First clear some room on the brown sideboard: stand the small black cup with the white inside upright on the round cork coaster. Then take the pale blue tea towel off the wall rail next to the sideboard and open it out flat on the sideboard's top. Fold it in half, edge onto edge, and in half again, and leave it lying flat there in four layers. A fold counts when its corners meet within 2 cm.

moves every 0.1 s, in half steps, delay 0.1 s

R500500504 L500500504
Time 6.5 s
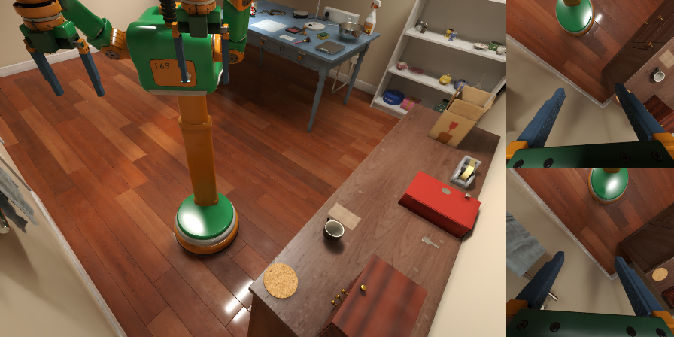C546 R407576383500600500600500504080e384533425 L478568387501600500600499504080e495530430

R500502504 L500504504
R500510502e502512498 L500512504e500512496
R500520502e504524498 L500520502e498524496
R500530504e504532498 L500528502e496534496
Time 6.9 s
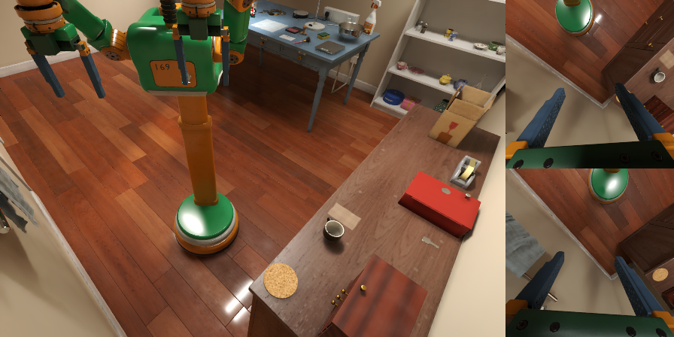C546 R407578383500600500600500504080e384534425 L478570387501600500600499504080e495531430

R500538504e502538498 L500538504e498540498
R500544502e500544498 L500546504e502542500
R500552502e496544496 L500554504e508542501
R500548504e498542498 L502548504e504542500
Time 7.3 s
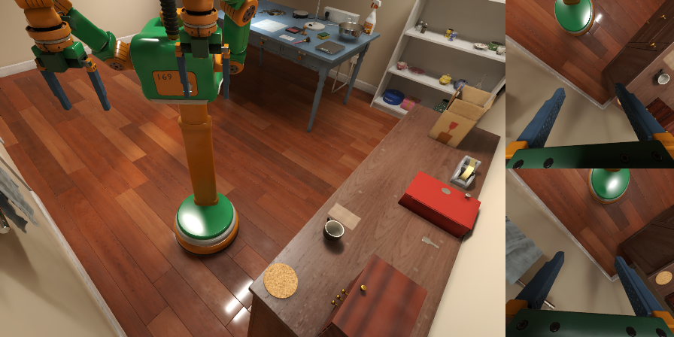C546 R406587383500600501600500503080e384542425 L478579387501600500600499504080e495539430

R500540504e502542498 L502540502e498542496
R500538504e502542496 L500538502e498542496
R500540502e502542496 L500540504e500542498
R500542502e502542498 L500542504e500542498
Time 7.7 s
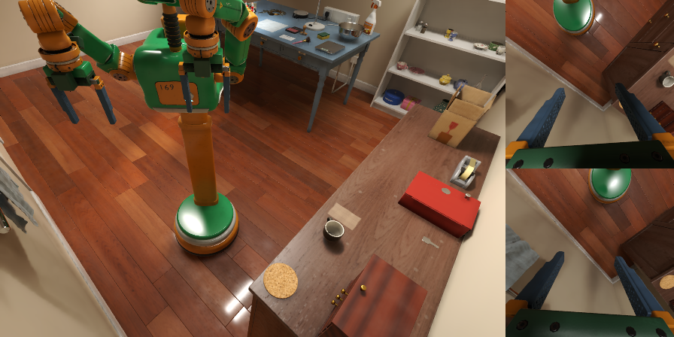C546 R406597383500600501600500503080e383551425 L478589387501600500600499504080e496548430

R500538504e504542498 L500538504e498542496
R500538504e502542498 L500538504e498542496
R500542502e502542498 L500542502e500542498
R500540502e502540498 L500540502e500542496
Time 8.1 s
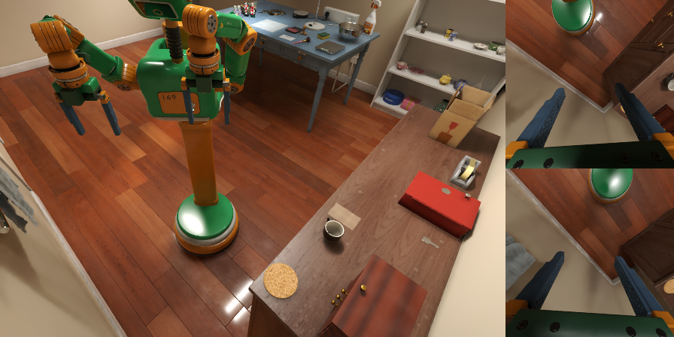C546 R406606383500600500600500503080e383560425 L478598387501600500600499504080e496557430

R500536504e504540498 L500538502e498542496
R502538504e502542498 L500538504e498542498
R500540502e502542498 L500540504e500542498
R500538502e502542498 L500540502e500542498
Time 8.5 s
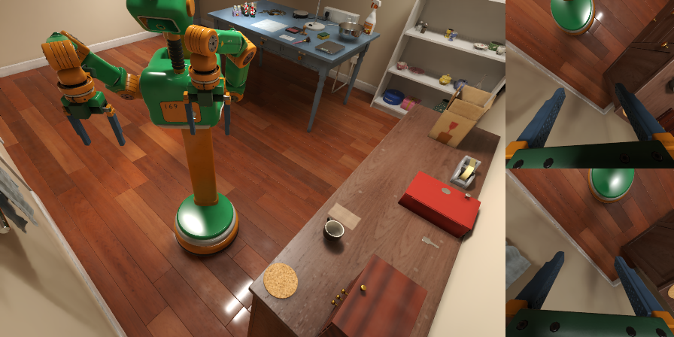C546 R407615383500600500600500504080e383569425 L478606387501600500600499504080e496566430

R500540502e502540498 L500540502e500540498
R500540504e502540498 L500538504e498540498
R500538504e502542498 L502540504e500542498
R500538502e502542498 L500540502e498542496
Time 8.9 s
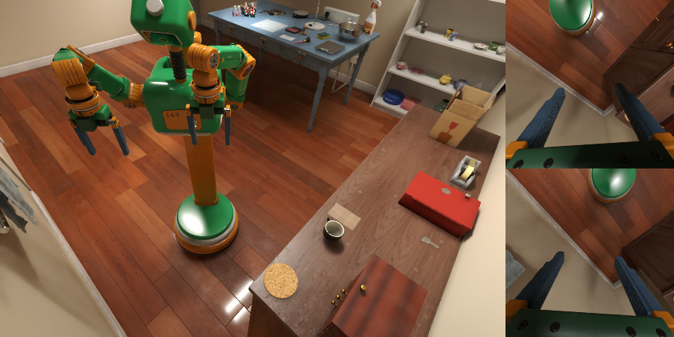C546 R407624383500600501600500504080e383578425 L478615387501600500600499504080e496575430

R500538502e502540498 L500538502e498542496
R500536502e504540498 L500536502e498540496
R500528502e508538497 L500528504e493540495
R500520504e508530497 L500520504e491532495
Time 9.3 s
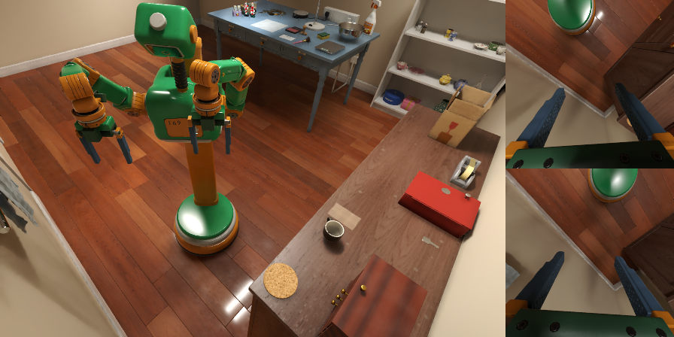C546 R406632383500600501600500503080e383587425 L478623387501600500600499504080e496584430

Re504516498 Le496516496
R500502502
hold
hold
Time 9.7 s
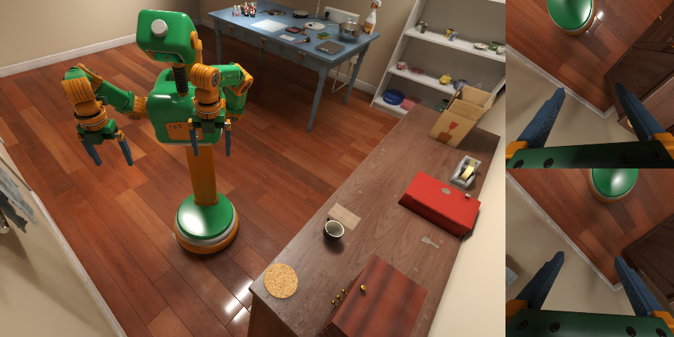C546 R406633383500600500600500504080e384591425 L478625387501600500600499504080e495588430

hold
E511499
E536497
E569494
E601491
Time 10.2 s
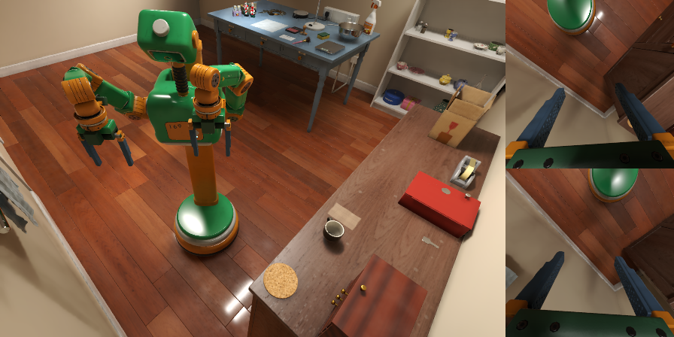C546 R406633383500600501600500504080e384591425 L478625387501600500600499504080e495588430

E624488
E632487
E626488
E605490
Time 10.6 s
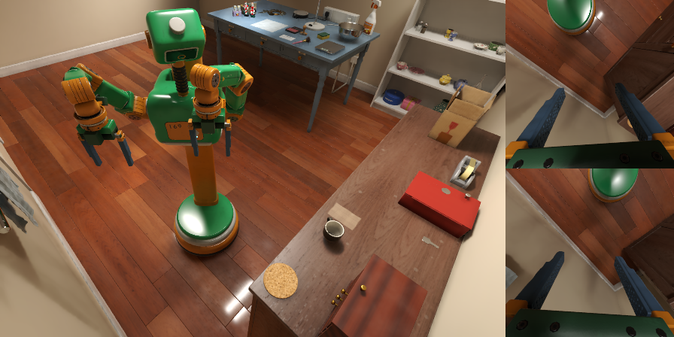C546 R406633383500600501600500504080e384591425 L478625387501600500600499504080e495588430

E572494
hold
hold
hold
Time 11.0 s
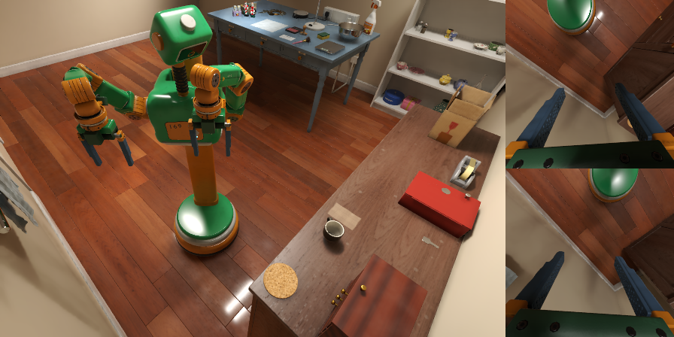C546 R407633383500600501600500504080e384591425 L478625387501600500600499504080e495588430

hold
hold
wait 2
L507504502500504497500
L514506500500510494500
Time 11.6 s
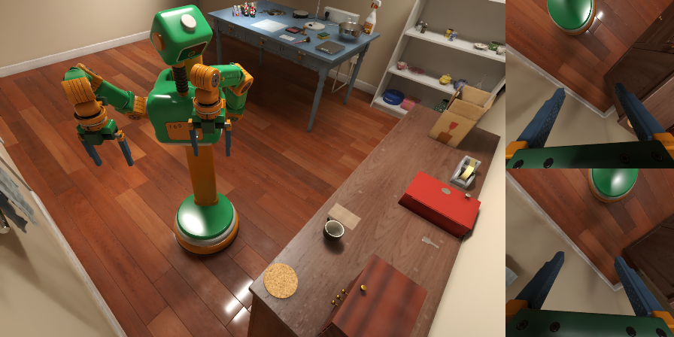C546 R406633383500600501600500504080e384591425 L478625387501600500600499503080e495588430

L526510498502518490500e512510489
L535514497502524487500e516512485
L541516494502528484500e519514488
L544516494503530483500e520514486
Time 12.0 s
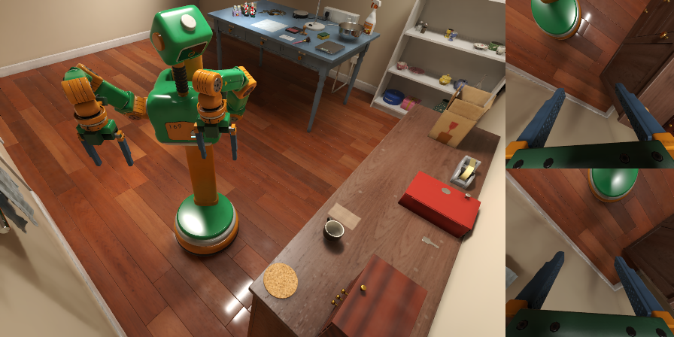C546 R406634383500600501600500504080e384591425 L485628386509600501599491488080e498589428

L547518494503532483500
L545518493502532482500
L545516493502532482500
L545516493502532482500
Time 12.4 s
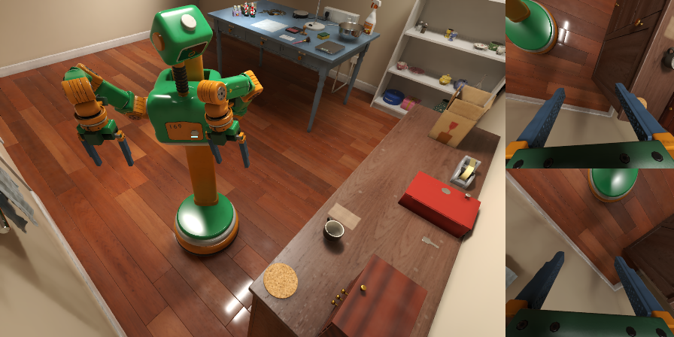C546 R407633383500600500600500503080e384591425 L495632384522597500591479464080e502591427

L544516491502532482500
L544516491503532480500
L544514491502530482500
L543514493502530482500
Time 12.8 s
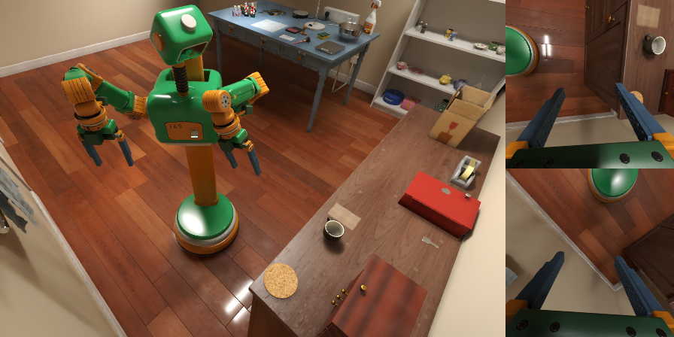C546 R407633383500600501600500504080e384591425 L505635381535593495575468442080e507593428

L543516493502532482500e521502511
L543516493503532483500
L544514491503532483500
L543514490502532482500
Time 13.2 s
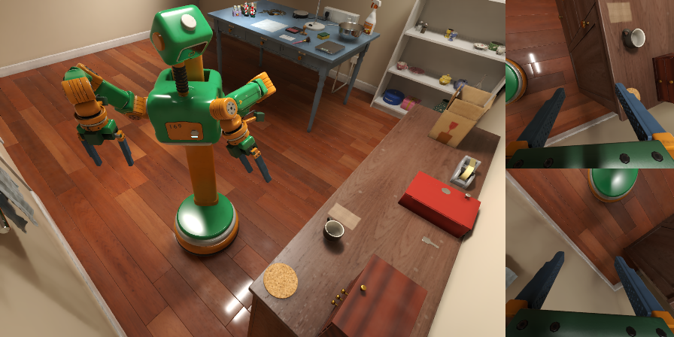C546 R407633383500600501600500504080e384591425 L515639379545588487554462425080e513594430

L543514490502532482500
L541514491503532483500e532520508
L541514491503532483500e535524508
R500500503 L540514490502530482500e535526508
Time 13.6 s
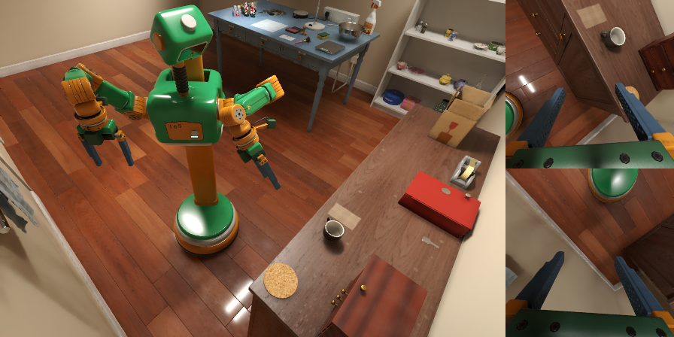C546 R407634383500600501600500504080e384591425 L525642376552582477528458414080e520597433

L540514490502530482500e536530510
L540514490502532482500e538536511
L540516490502532482500e536538515
L540514490502530482500e535540517
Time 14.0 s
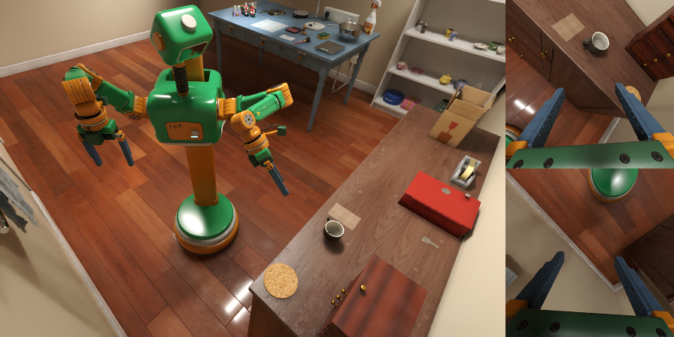C546 R407633383500600501600500504080e384591425 L534646373556575465501458409080e529604436

L540514490502530482500e533542518
L540514490503532483500e532544522
L538514491505532482500e529544525
L537514490502532482500e525546523
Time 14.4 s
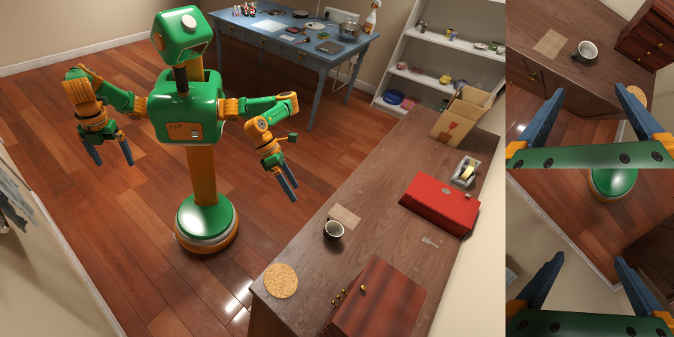C546 R407633383500600501600500504080e384591425 L544649371555569454473462411080e537613441

L539514488502532482500e523548528
L537512490502530482500
L537512490502530482500
L537514490502532482500
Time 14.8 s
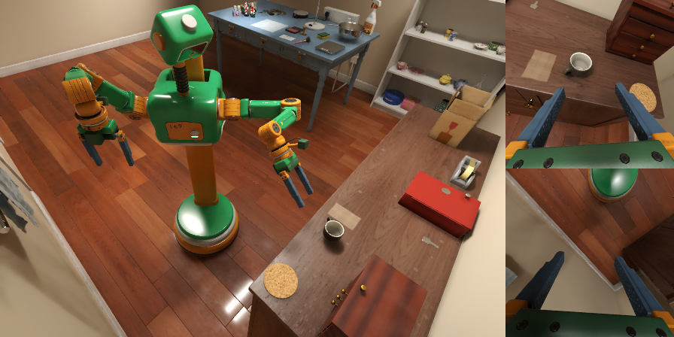C546 R407633383500600501600500503080e384591425 L552652368552563442448470420080e542623447

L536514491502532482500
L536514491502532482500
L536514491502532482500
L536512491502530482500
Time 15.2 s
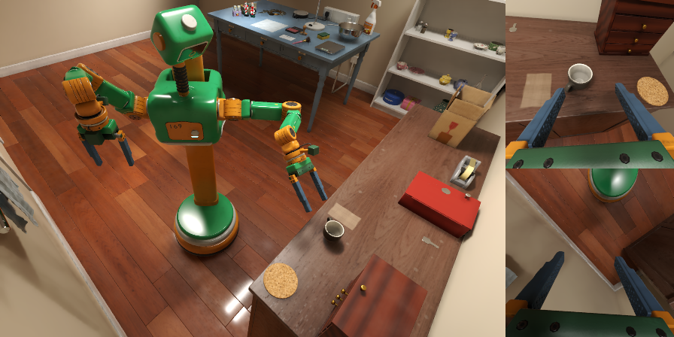C546 R407633383500600501600500504080e384591425 L561656365544558432426480436080e544631455

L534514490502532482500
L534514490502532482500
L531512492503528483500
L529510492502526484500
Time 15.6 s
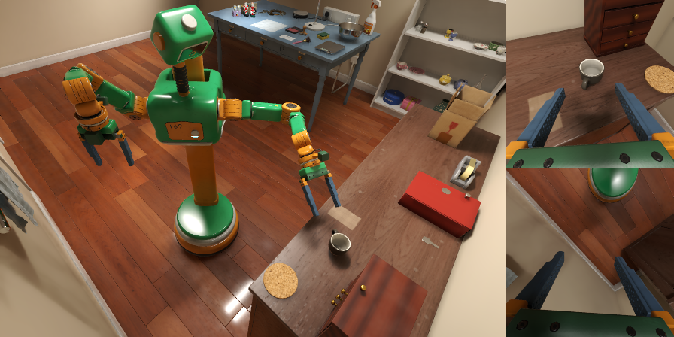C546 R407633383500600501600500504080e384591425 L569660363534555423411493455080e544636459

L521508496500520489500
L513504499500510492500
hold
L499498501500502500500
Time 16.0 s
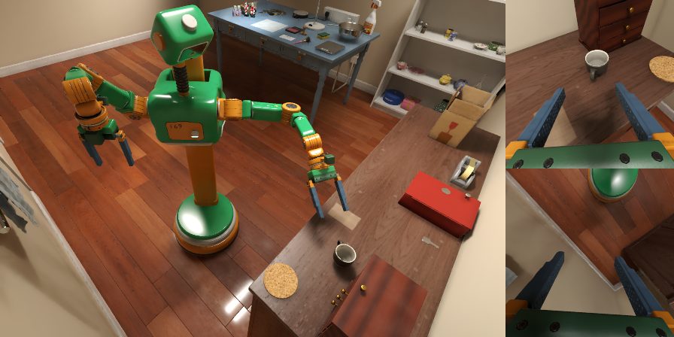C546 R407633383500600501600500504080e384591425 L574662361528553420406500467080e544636459

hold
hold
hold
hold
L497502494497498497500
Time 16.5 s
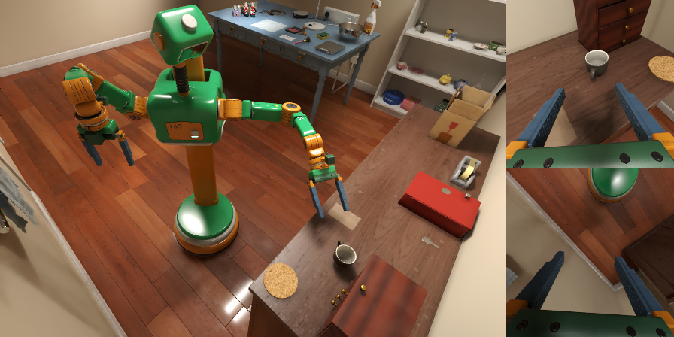C546 R407633383500600501600500504080e384591425 L574661361527553420405499468080e544636459

L498506486494494497500
L494512473490490495500
L491518462487488493500
L489520456485488492500
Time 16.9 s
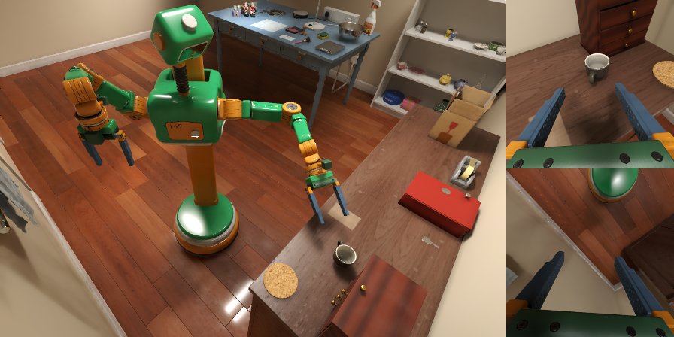C546 R407633383500600500600500504080e384591425 L574664356534548419408501462080e544634456

Re503500500 L489522456485490492500e493494452
L493520457487492495500
L498520460489494497500
L505516465
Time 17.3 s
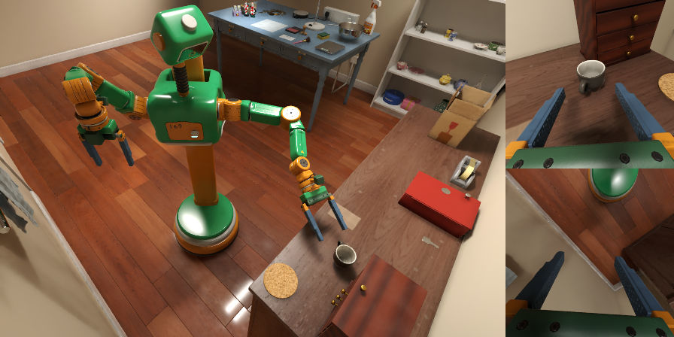C546 R407633383500600500600500504080e384591425 L572669346542538417411501455080e543632446

L511514471
L515514472
L515512472
L514510474
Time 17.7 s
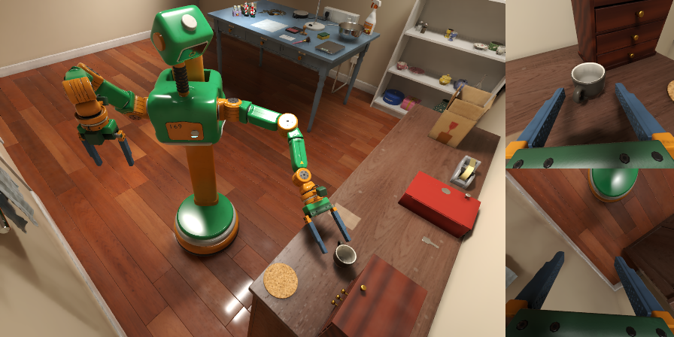C546 R407633383500600500600500504080e384591425 L575673338542536417411500455080e540634437

L515510475
L515508478
L512506481
L506504486
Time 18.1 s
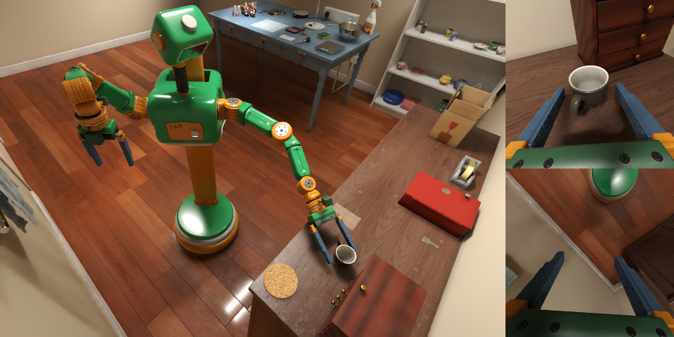C546 R407633383500600500600500504080e384591425 L578676332542536417411500455080e535637428

L503502492
L501498499499498499500
hold
hold
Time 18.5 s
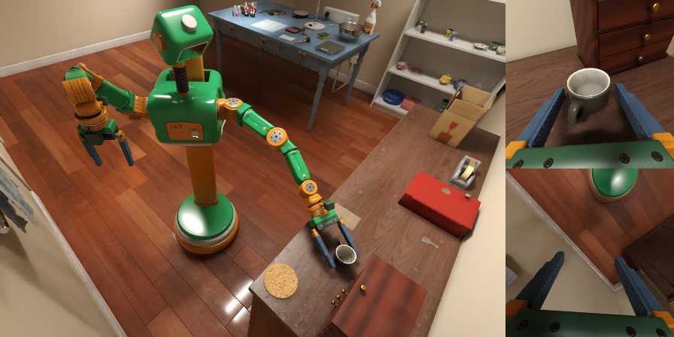C546 R407633383500600500600500504080e384591425 L579676330543535417411500454080e531639423

hold
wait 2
L497498503500500500492
hold
L496498504500500500492
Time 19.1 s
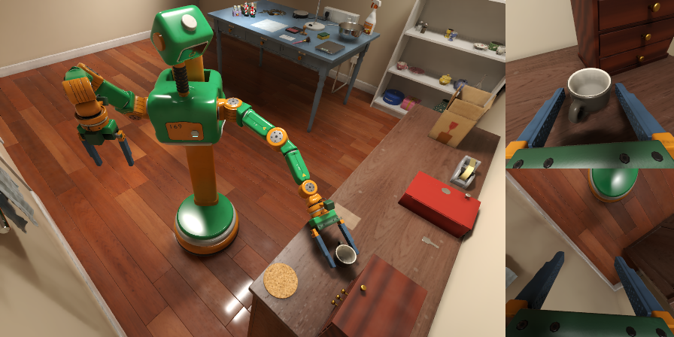C546 R407633383500600501600500504080e384591425 L579676330543535417411500454073e531639423

hold
L497498503500500500492
hold
L497498503500500500492
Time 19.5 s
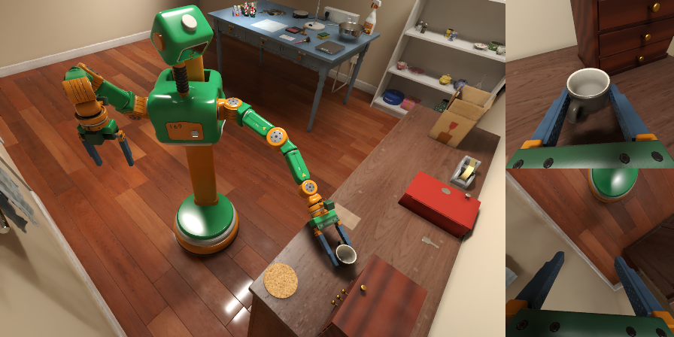C546 R407633383500600501600500504080e384591425 L579676330543536417411500454058e530639423

hold
L497498506500500500492
hold
hold
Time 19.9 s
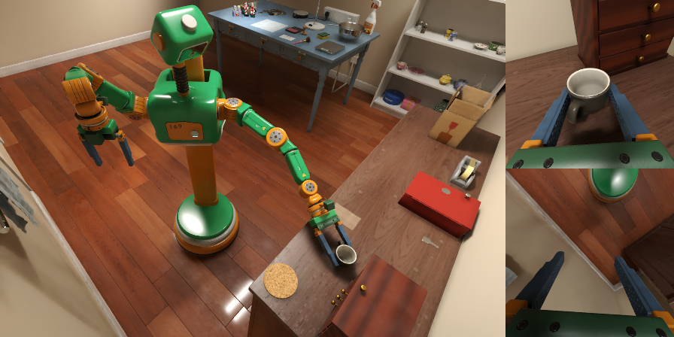C546 R407633383500600501600500504080e384591425 L579676330543536417411500454058e530639423

L497498503
hold
hold
hold
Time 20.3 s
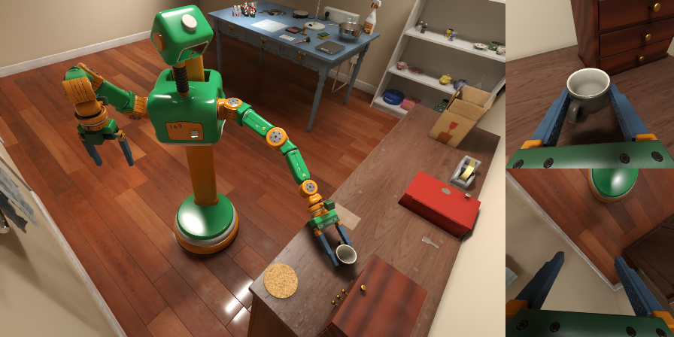C546 R407633383500600500600500504080e384591425 L579676330543536417411500454058e530639423

hold
L496492504
L493486507
L488478508
L480472508
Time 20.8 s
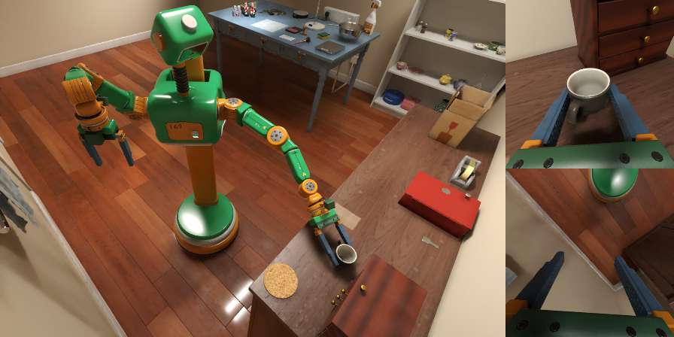C546 R407633383500600501600500504080e384591425 L579675330543536417411500454058e531637424

L462474503
L442476497
L425482491
L417488488500502500500e497496497
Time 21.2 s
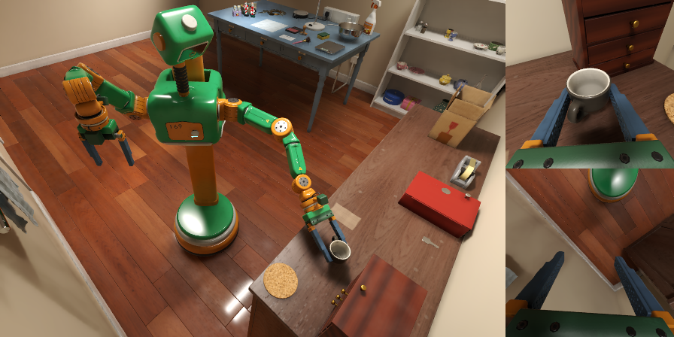C546 R407633383500600501600500504080e384591425 L571669330543536417411501454058e534631428

L414492485
L414496482
L413498477499504501500
L415502473
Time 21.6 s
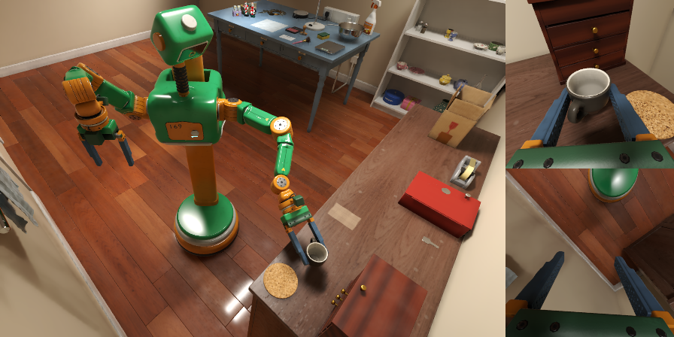C546 R407633383500600501600500504080e384591425 L553668327543536417411501454058e532630425

L420506473500502500500
L427510475
L445514483
L464516490
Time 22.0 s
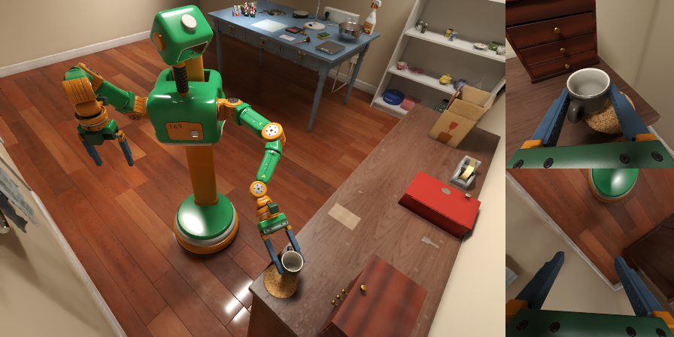C546 R407633383499600500600500503080e384591425 L536669320542536417411500455058e525631417

L483514497
L494510500
L498506504
L498500504
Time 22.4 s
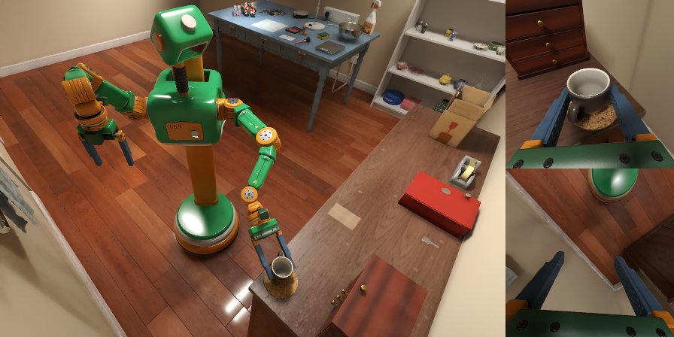C546 R407633383500600500600500504080e384590425 L531673318542536416410500456058e521633415

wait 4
L498498504
hold
L498496504
hold
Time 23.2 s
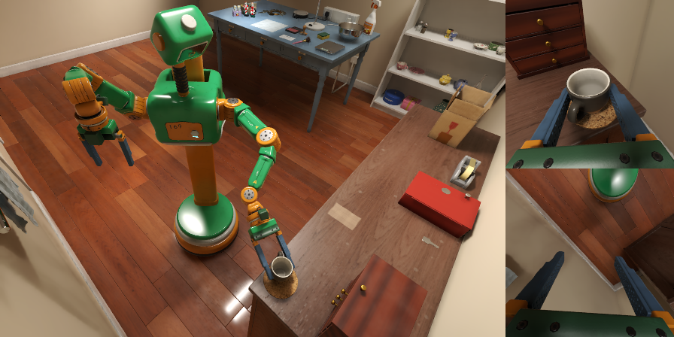C546 R407633383500600501600500504080e384591425 L531673319541536416410500456058e522633415

hold
hold
L498502504
L498506504
L500508503
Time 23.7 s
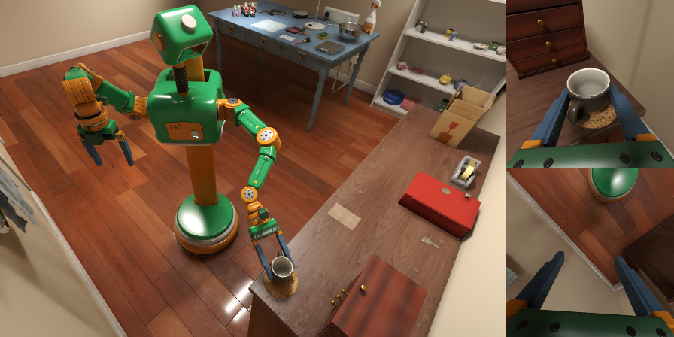C546 R407633383500600501600500504080e384591425 L531673319542536416410500456058e522633415

L499510501
L497510503
L498498504
hold
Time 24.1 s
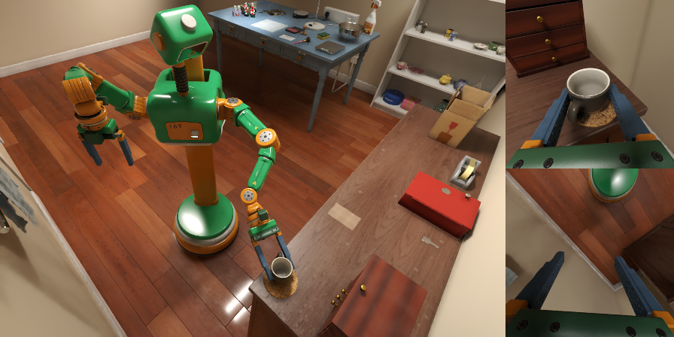C546 R407633383500600500600500504080e384590425 L531674319542534416410500456058e521635414

hold
hold
hold
L499498501
L499498501500500500490
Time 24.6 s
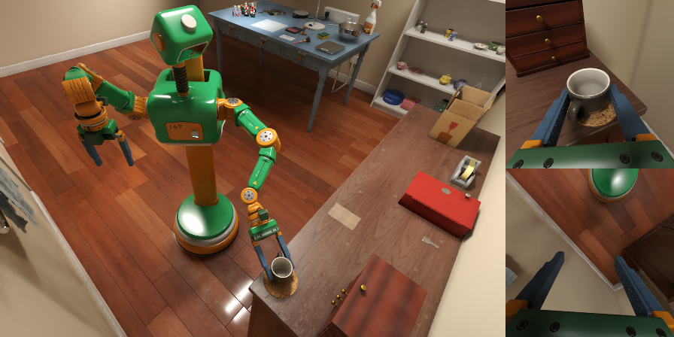C546 R407633383500600501600500504080e384591425 L531674319541536416410500456058e522634415

hold
L498500504500500500520
hold
hold
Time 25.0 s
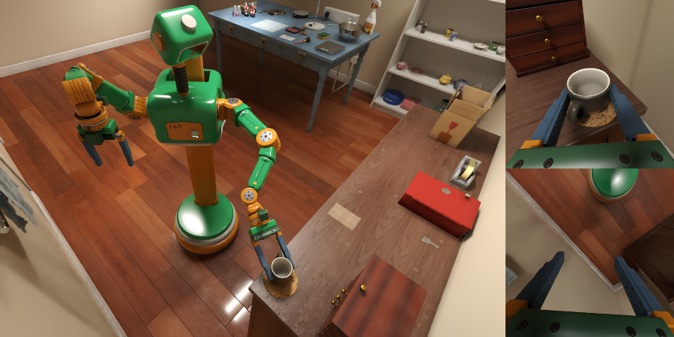C546 R407633383500600501600500504080e384591425 L531674319541536416410500456068e521634415

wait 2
L497498503
L494494508
L489486521
L483476535
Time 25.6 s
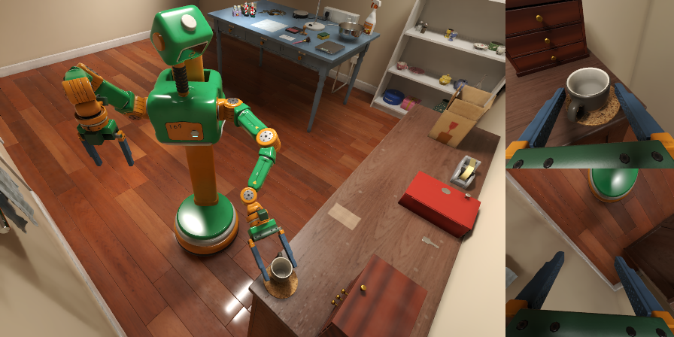C546 R407633383500600501600500504080e384591425 L530674320542536416410500456078e522634415

L479466545
L476456547
L474448549
L476444547
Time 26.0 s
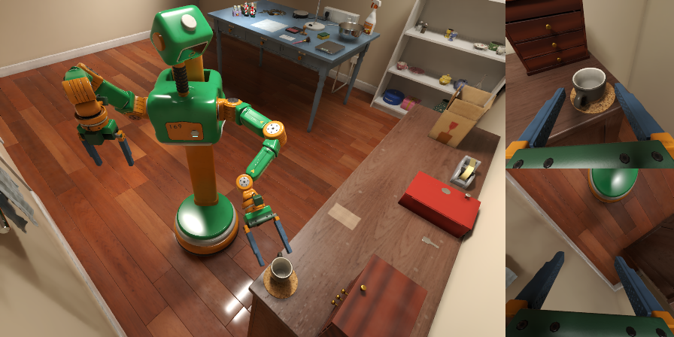C546 R407633383500600501600500504080e384591425 L526667328541536416410500456078e527629420

L480454538
L488468525
L494484511
L497494503
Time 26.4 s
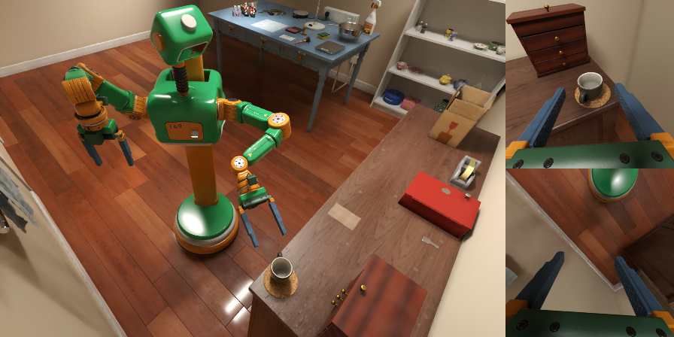C546 R407633383500600501600500504080e384591425 L522657337541536416410500456078e531625424

hold
hold
L498498504 E498499
E484498
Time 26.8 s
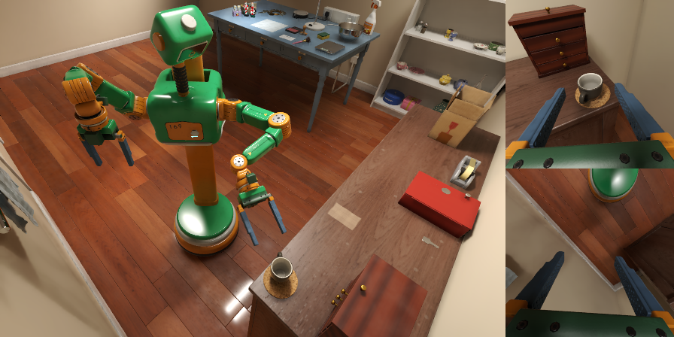C546 R407633383500600501600500504080e384591425 L522657337542536416410500456078e531625424

E458496
E426493
E396490
E371488
